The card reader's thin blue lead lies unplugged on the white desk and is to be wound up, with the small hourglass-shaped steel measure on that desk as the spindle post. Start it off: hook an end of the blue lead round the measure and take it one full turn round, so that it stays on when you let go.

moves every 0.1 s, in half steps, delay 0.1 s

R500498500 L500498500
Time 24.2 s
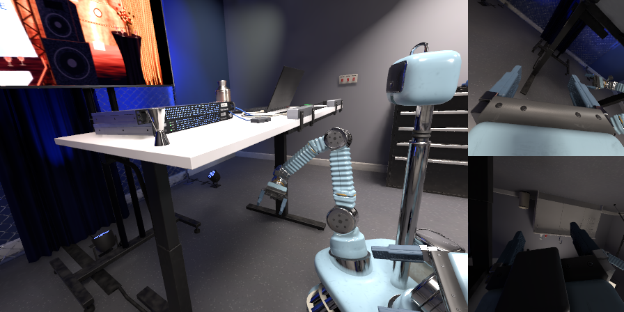C515 R531619463457537418589531467094e611550480 L557581327417526550539463584094e670560344

R501508470514498499500
R501526425538498494500
R502540388557496491500
R502546379565496490500
R501542382564494492500
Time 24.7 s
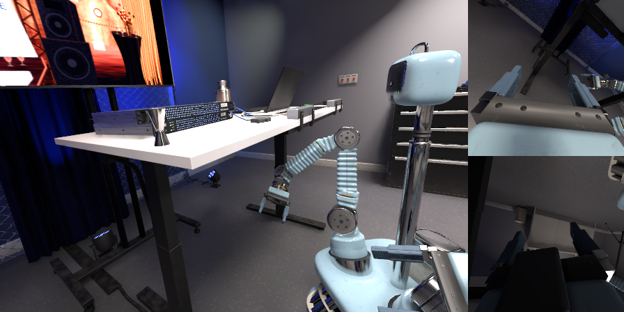C515 R530625448461558429591534478094e618549475 L557581327417526550539463585094e670560344

R502536383562494493500e514494452
R506522384555492498500e502492445
R512504388548486503500
R517478395537478512500
R523454399525472516500
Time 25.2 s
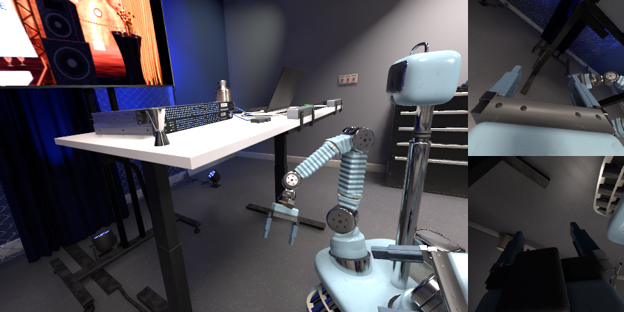C515 R532631421467585460593537502094e622547463 L557581327417526549539463585094e670560344

R530432405515464522500
R537412408506458526500
R541400411500452528500
R541394413496452527500
R541392413496450529500
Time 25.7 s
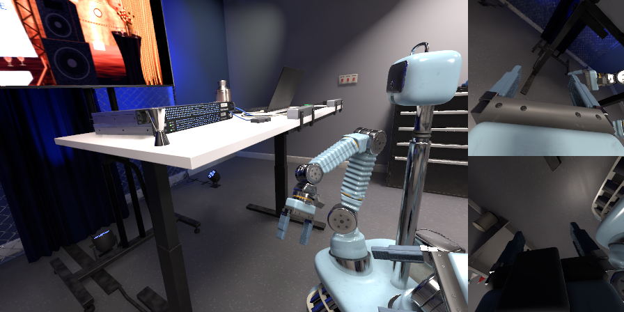C515 R540613398463582457578553534094e631549459 L557581327417526550539463584094e670560344

R544394414496450529500
R535418435498462522500
R519456467497480510500
hold
hold
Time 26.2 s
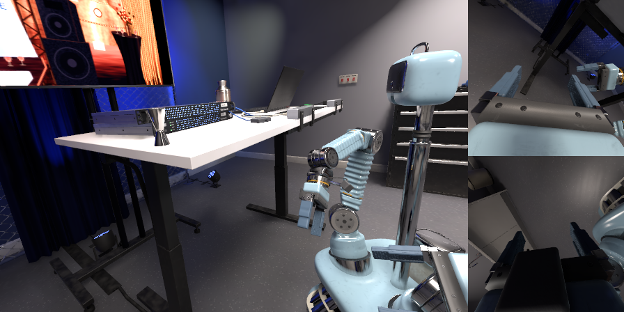C515 R548595384464575445555565553094e632550464 L557581327417526550539463584094e670560344

R498498501498500501500
hold
L501496502
R501490502e501494497 L501490502e500494500
R501480502e501482497 L500480500e500482500
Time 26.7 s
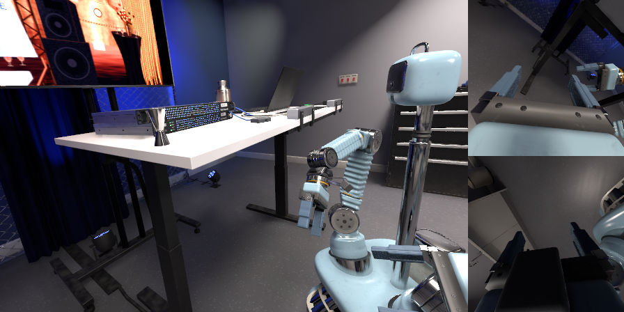C515 R547595383464575444554566552094e632550465 L557581327417526550539463584094e670560344

R501468502e501468497 L500468500e500468500
R500458500e500458500 L500456500e500458500
R500446500e500454500 L501446502e501454502
R501440502e499452498 L501440502e501454502
R501442502e500452500 L501442502e501452502
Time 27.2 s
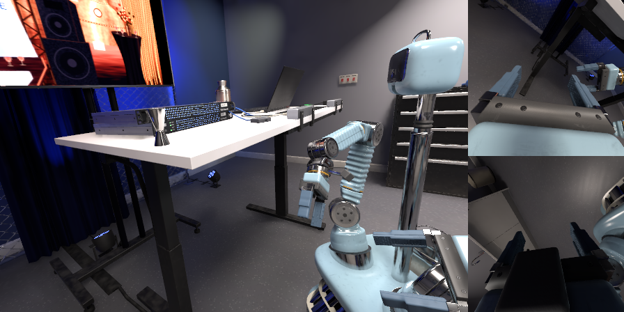C515 R547586383464575444554566552094e632542465 L557571327417526550539463584094e670552344

R501448502e500452500 L501446502e500452500
R500450500e500452500 L501450502e500452500
R500450500e499452498 L501450502e500454500
R500450500e499452498 L500450500e500454500
R501452502e500452500 L500452500e500452500
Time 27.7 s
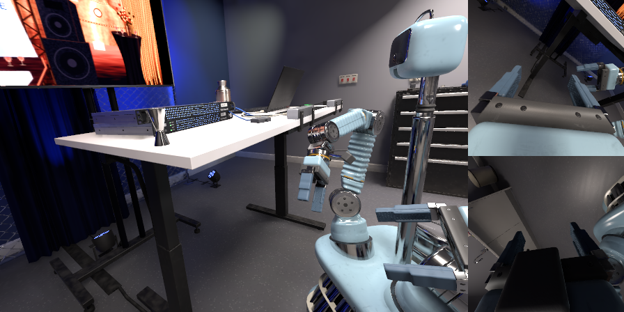C515 R547573383464575444554566552094e632531464 L557559327417526550539463584094e670541345

R501452502e500452500 L501452502e500452500
R501452502e498452501 L501450502e500452500
R501450502e498452501 L501450502e500452500
R501448502e500452500 L500448500e500452500
R500448500e499452498 L501448502e500452500
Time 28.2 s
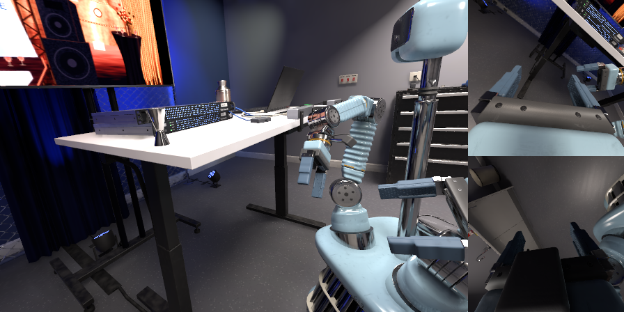C515 R548562384464575444554566552094e632519465 L557548327417526550539463584094e670529345

R500450500e499452498 L501448502e500452500
R500452500e498452501 L501452502e500454500
R501454502e500454500 L500454500e500454500
R501456502e500454500 L500456500e500454500
R501462502e500454500 L501462502e499454498
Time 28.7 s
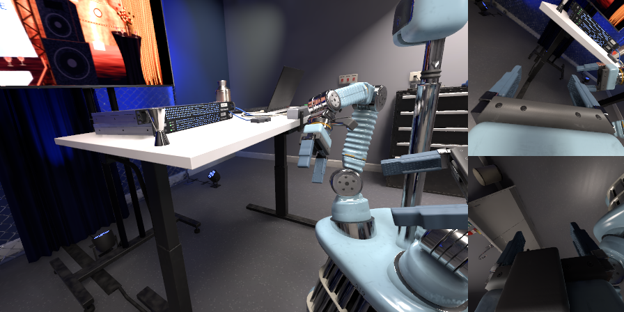C515 R547551383464575444554566552094e632508465 L557536327417526550539463584094e670518345

R501474502e498464501 L501474502e501466497
R501486502 L501486502
hold
hold
hold
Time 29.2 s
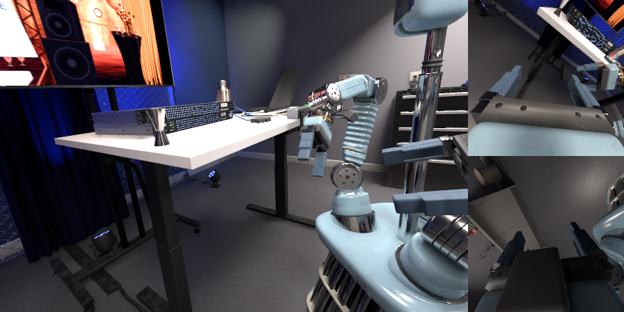C515 R548547384464575444554566552094e632501465 L557532327417526550539463584094e670511344

hold
R493448520504496500500
R487400539507492502500
R484368553510490503500
R485366555510490505500
R483366556512490504500
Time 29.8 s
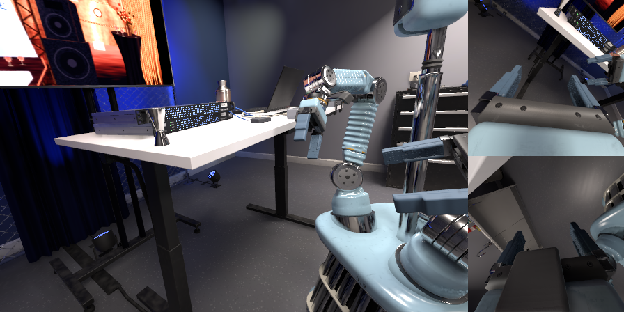C515 R546532389466576445551564557094e631501466 L557532327417526550539463584094e670512344

R483372556512490504500
R481386561516494502500
R479404568520500503500e434490500
R475432580529510502500e444492489
R473458590536516503500
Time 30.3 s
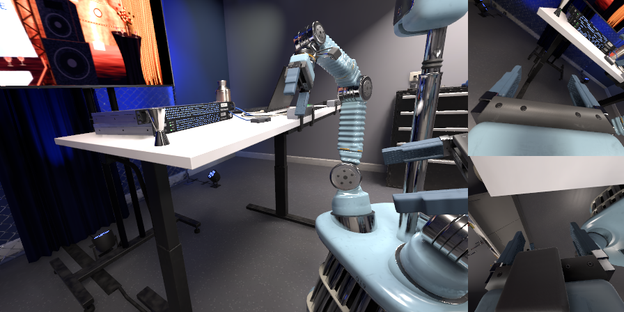C515 R542504403466582453546558567094e618499467 L557532327417526550539463584094e670512344

R469488602545524504500
R468508611551532504500
R468524617555538504500
R468528622560540505500
R469530624560540505500
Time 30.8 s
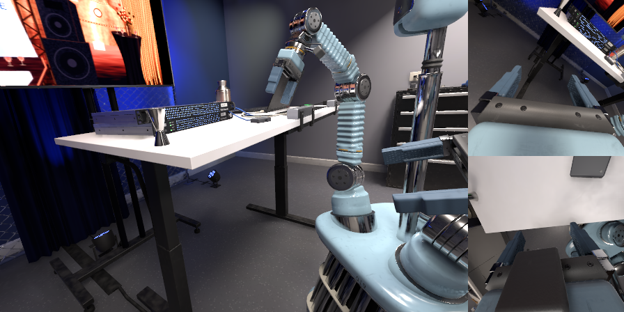C515 R534502427458591493560534573094e614498460 L557532327417526550539463584094e670511344

R472526622560540505500
R472526622560540507500
R475522613558536505500e506504450
R485514577540524504500
R493504537
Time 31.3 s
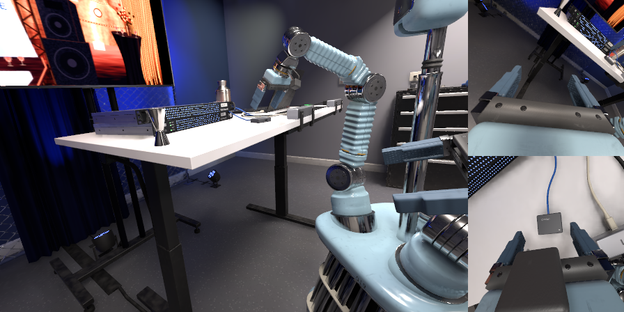C515 R527509455461579548581504559094e618498448 L557532327417526550539463584094e670511344

hold
hold
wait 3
R501496504
hold
hold
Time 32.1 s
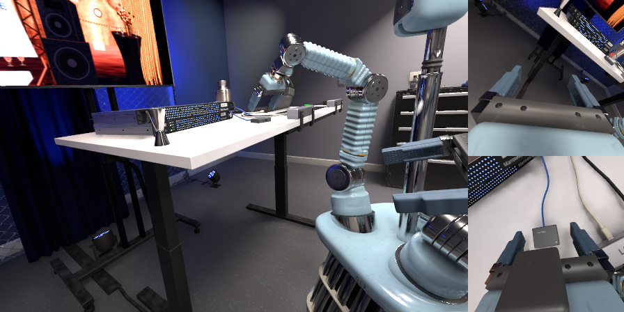C515 R526509460463574556583500555094e618498446 L557532327417526550539463584094e670512344

hold
R500520494500500500493
R497540486
R498548488
R498538494
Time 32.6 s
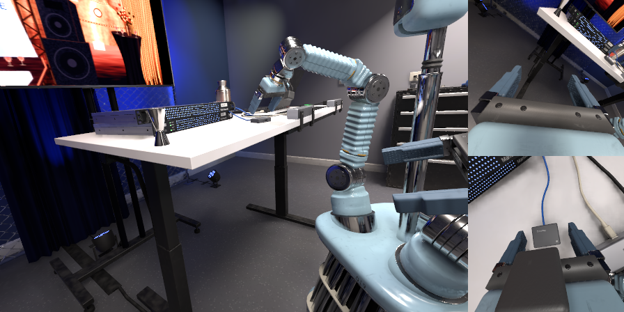C515 R526513459463574556583500555087e619499446 L557532327417526550539463584094e670512344

R500524500
hold
hold
R503496501498500501493
hold
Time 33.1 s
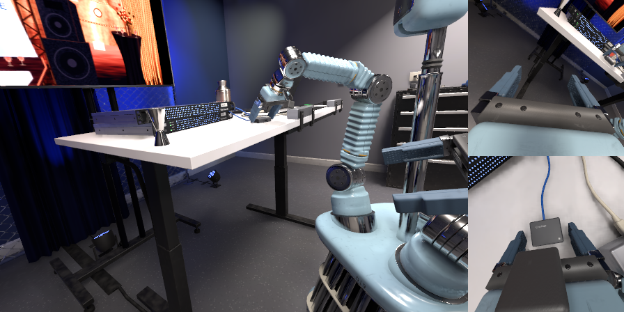C515 R525519458463574556583500555087e620499445 L557532327417526550539463584094e670512344

R501498502500500500493
R501498502
R501498502500500500493
hold
R501498502500500500493
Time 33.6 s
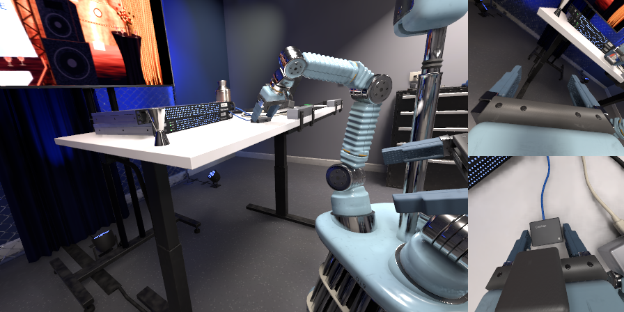C515 R525519458463574556583500555067e621499445 L557532327417526550539463584094e670512344

hold
R501498502500500500493
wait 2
R497472508503498503500
R492444514507494506500
R490426523510494509500
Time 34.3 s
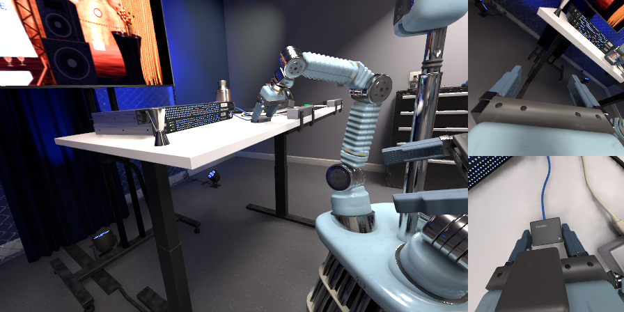C515 R525517458462574556583500556063e620499445 L557532327417526550539463584094e670512344

R486422531511494511500
R481420540511494511500
R478418543511492511500
R479418545511490513500
R478416543511490513500
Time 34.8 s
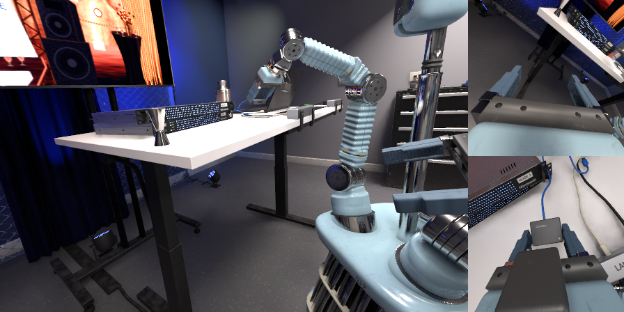C515 R521499466454566559580502560063e617498448 L557532327417526550539463584094e670512344

R480416542512492515500
R477418541514494514500
R479418534517494515500
R480418525517496517500
R479420512521500522500
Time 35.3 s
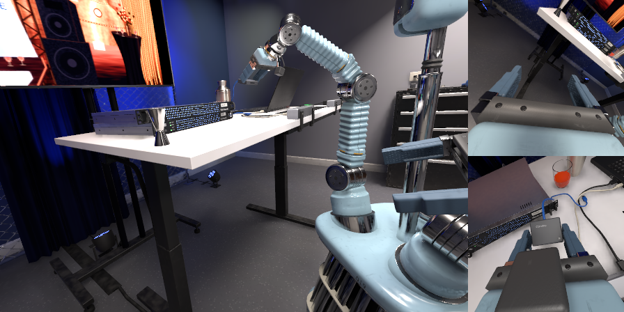C515 R516480475443554562575504566063e610498451 L557532327417526550539463584094e670512344

R481420501525506525500e481502473
R482422492527508526500
R482422488528508528500
R482422488529508530500
R482422488529508530500
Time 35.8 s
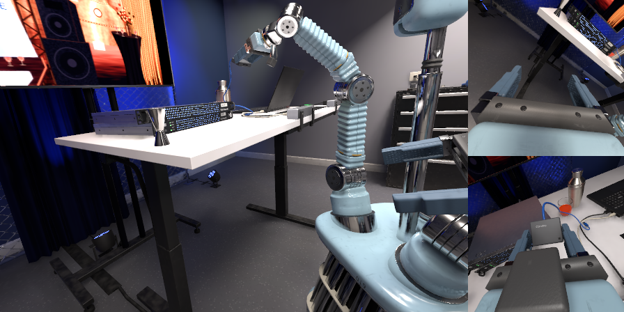C515 R511461476438530572577505564063e605498444 L557532327417526550539463584094e670511344

R483426485528510528500
R484434481528508528500
R485452472523504527500
R487474462520500524500
R487502449513498523500
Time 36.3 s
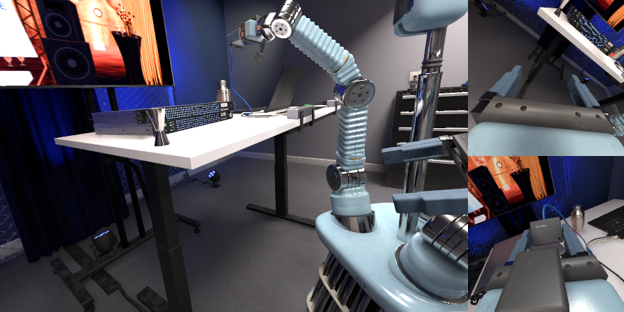C515 R507446471440498580579510560063e600500434 L557532327417526550539463584094e670511344

R488524440509496522500e530514450
R487540434506494521500e533518446
R487546432505492519500
R486548430505492519500
R486548430505490519500
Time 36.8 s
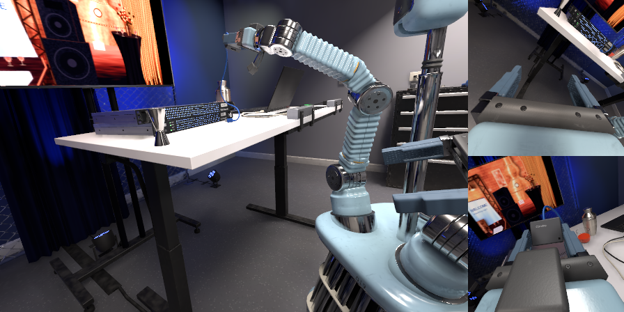C515 R503452456439480577574519564063e607504421 L557532327417526550539463584094e670511344

R488548430504490520500
R488548432504492520500
R486548430504492520500
R484546431505492519500
R481540430504488516500e496540450
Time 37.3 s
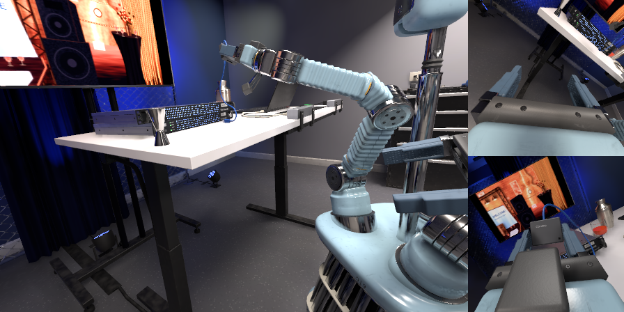C515 R500464439438467571565528570063e609514404 L557532327417526550539463584094e670511344

R479534435502486512500
R485520456
R495506482
hold
hold
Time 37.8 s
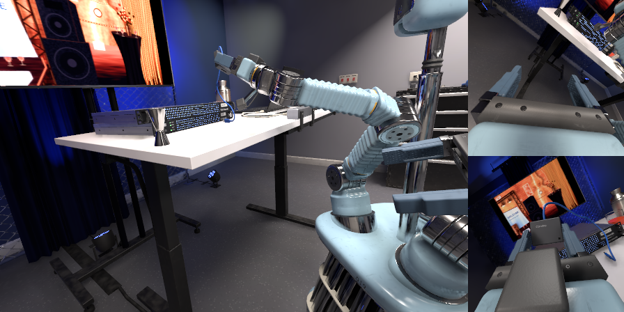C515 R496471426436460565557532576063e608521396 L557532327417526550539463584094e670512344

hold
hold
R503494503
hold
hold
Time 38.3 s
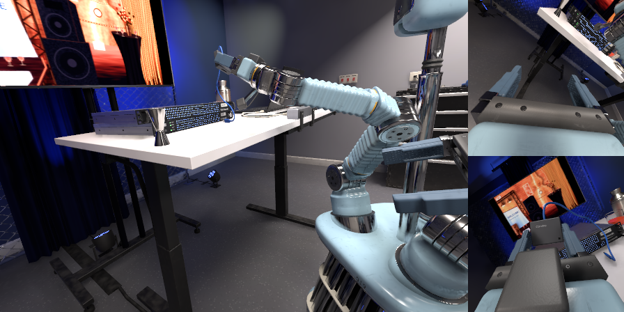C515 R496471426436460565557532576063e608521396 L557532327417526550539463584094e670512344

hold
R484496470502488499500
R467496438503476497500
R455496417505468496500
R455494417507466495500
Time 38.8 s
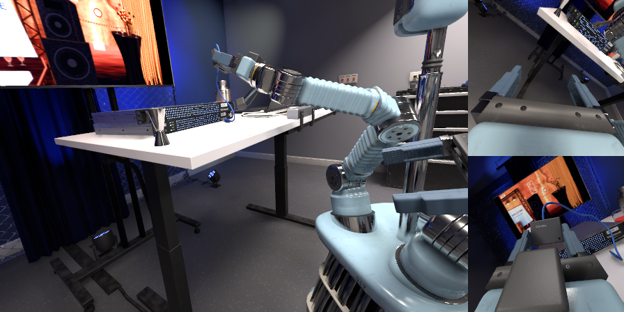C515 R493471420431460561552531580063e608521396 L557532327417526550539463584094e670512344

R455494417507466495500
R457494416507466495500
R456494414505468496500
R456494414504468494500e472492511
R458494413504466494500e471490513
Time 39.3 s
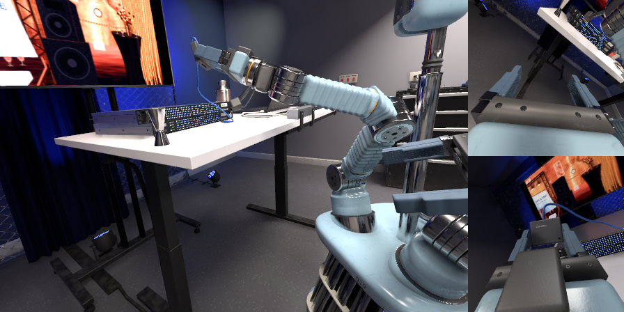C515 R482470399416461538530525592063e603520396 L557532327417526550539463584094e670512344

R459494415506466493500e469492514
R460500415506466493500e465494514
R462506418503466490500
R468512422501466485500
R472516427499466481500
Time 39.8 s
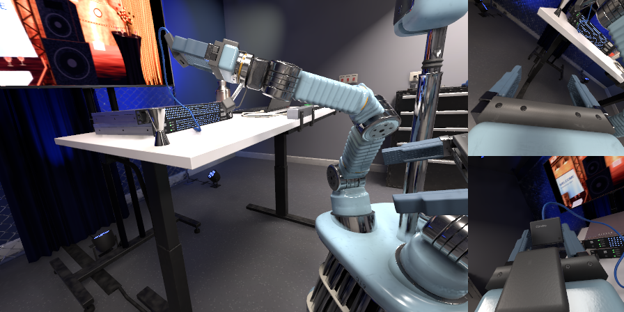C515 R472471378407465513506521598063e595518400 L557532327417526550539463584094e670511344

R476520428498466479500
R479524429498468477500
R481524430497468475500
R485524433499468475500
R493524443499468475500
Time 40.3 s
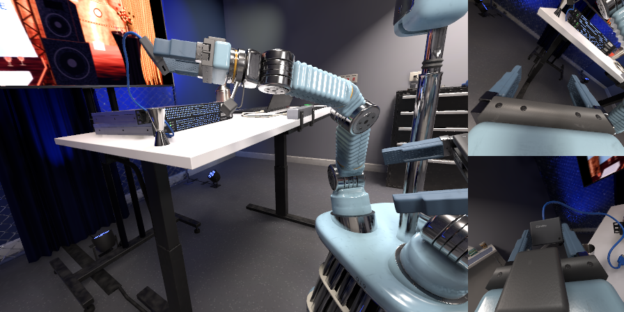C515 R465476360402482488484524596063e585515408 L557532327417526550539463584094e670511344

R505526451500468472500
R522526463504470471500e482486537
R538526477508472471500e499480537
R553528486510474470500e512474542
R560530494512476470500e514472546
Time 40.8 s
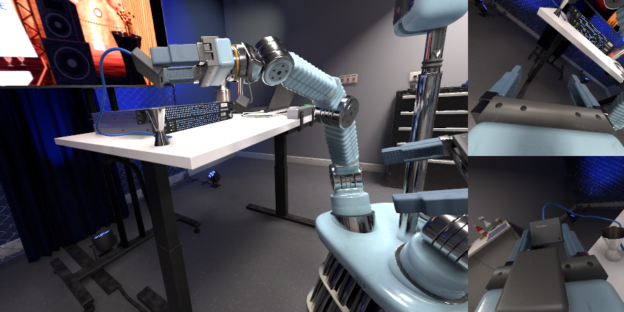C515 R467483349407505465467528590063e579512417 L557532327417526550539463584094e670511344

R563530497514476469500e514476542
R566530498514476469500e513480534
R566528498513476467500e510486526
R566528500513476467500e507490519
R566528500514476469500e505494513
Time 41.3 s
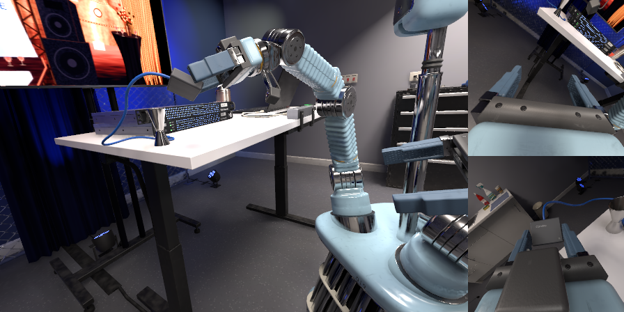C515 R482491347420532449457528586063e582507426 L557532327417526550539463584094e670511344

R562526500513478472500e504496509
R541516501508486482500e500498504
hold
hold
hold
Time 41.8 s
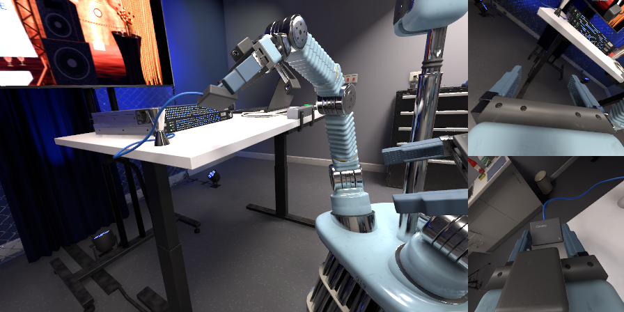C515 R494497347435550442450530581063e583505429 L557532327417526550539463584094e670511344

hold
hold
R503496503
R505496507500500500500
R510494515502500499500
R516494530506500498500e517492511
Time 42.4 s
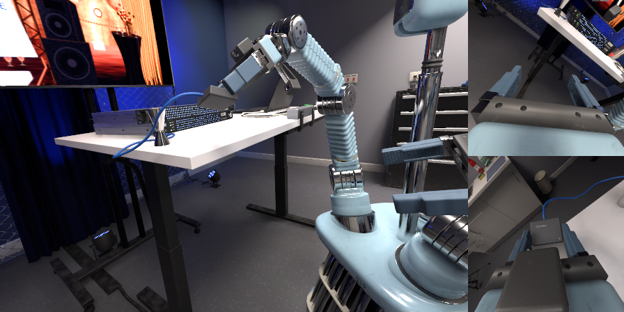C515 R494497347435550442450530581063e583505429 L557532327417526550539463584094e670511344

R523494547510500498500e529488514
R528494566514500497500e538484522
R530494587518500495500e543480533
R530498604519500495500e546480540
R527504620522498496500e549480548
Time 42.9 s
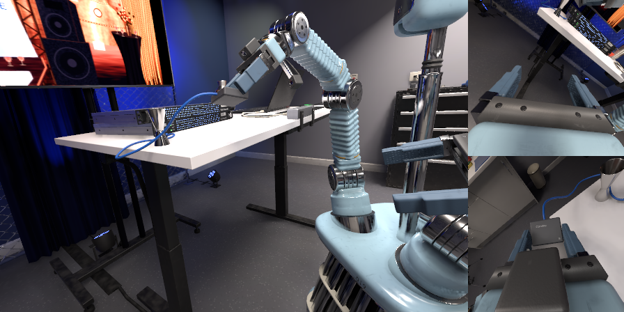C515 R499496362437557448451523584063e591502434 L557532327417526550539463584094e670512344

R525512632524498495500e549482554
R521524638524496495500e547486559
R518536635524496495500e543490561
R514546625522494496500e538494560
R512548607520494496500e532496554
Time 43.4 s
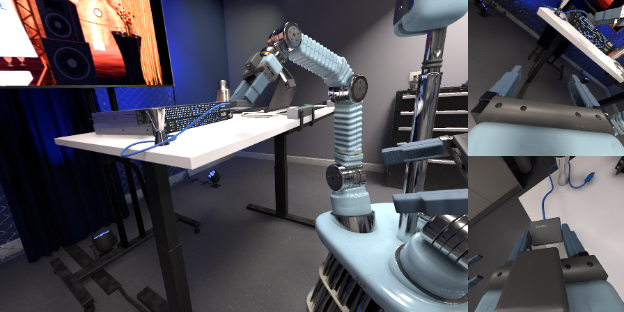C515 R504502392441568457449509585063e602498448 L557532327417526550539463584094e670512344

R510546586516494496500e524498544
R508540565514496497500e518500536
R506532549510496498500e514500525
R506522532506496500500
R503512518504498499500
